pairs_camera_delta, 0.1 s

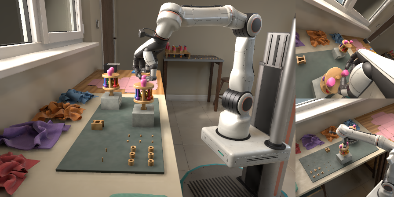R -14 -77 989, -1 95 30, -56 -25 79, 19, tips 24 38 154, 24 95 157, 9 63 101, -14 58 89, -30 56 81. Base. Camera 410, 1 -95 -30

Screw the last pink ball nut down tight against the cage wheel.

position x=-1 y=-1 z=+1 rotation rx=+0.3 ry=-17.5 rz=-5.6 grip=-1 thumb thumb_x=+0 thumb_y=+1 thumb_z=+0 index index_x=+0 index_y=+1 index_z=+0 middle middle_x=+0 middle_y=-1 middle_z=+3 ring ring_x=+0 ring_y=+0 ring_z=+3 little little_x=+1 little_y=+0 little_z=+3 | base forward=+0 left=+0 turn_left=+0.0
